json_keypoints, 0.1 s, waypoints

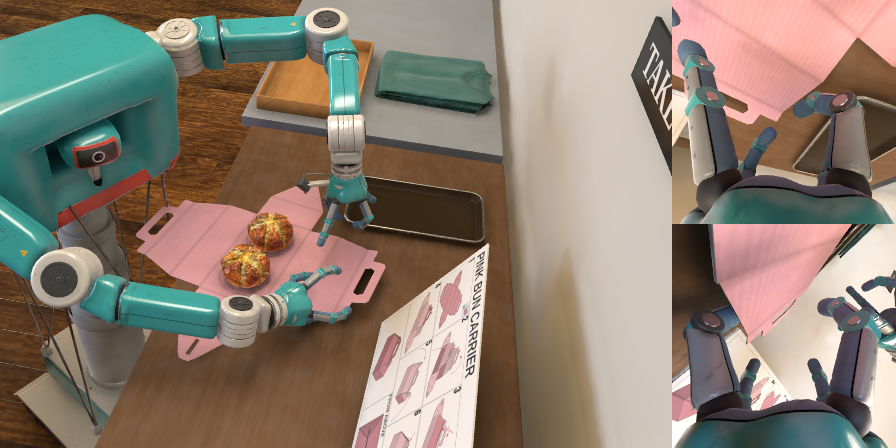R 589 152 65, 17 94 -29, 6 29 96, 93, tips 0 -53 123, 53 0 123, 0 53 123, -53 0 123. L 513 304 103, 13 0 -99, -99 -4 -13, 29, tips 0 22 111, 90 0 114, 0 -21 111, -92 0 112. Base. Camera 1077 -527 975, -44 61 -66, 77 63 8
{"right": {"points": [568.4, 39.4, 99.8, 585.6, 136.1, 10.7, 592.2, 168.4, 118.7], "thumb": [0.0, -53.3, 123.0], "index": [53.0, 0.0, 123.0], "middle": [0.0, 53.0, 123.0], "ring": [-53.0, 0.0, 123.0]}, "left": {"points": [497.3, 303.3, 221.5, 488.6, 302.6, 99.3, 537.6, 304.4, 105.8], "thumb": [0.0, 21.5, 111.2], "index": [90.4, 0.0, 113.6], "middle": [0.0, -21.3, 111.0], "ring": [-92.1, 0.0, 112.1]}, "base": [0.0, 0.0, 0.000]}

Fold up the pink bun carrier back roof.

{"right": {"points": [569.3, 38.7, 101.0, 586.0, 134.9, 11.6, 592.7, 167.9, 118.4], "thumb": [0.0, -52.2, 123.9], "index": [52.5, 0.0, 122.7], "middle": [0.0, 52.5, 122.7], "ring": [-52.5, 0.0, 122.7]}, "left": {"points": [429.2, 333.6, 219.1, 411.8, 326.4, 98.0, 460.2, 318.0, 101.6], "index": [94.4, 0.0, 110.6], "middle": [0.0, -21.4, 110.9], "ring": [-96.1, 0.0, 108.1]}}
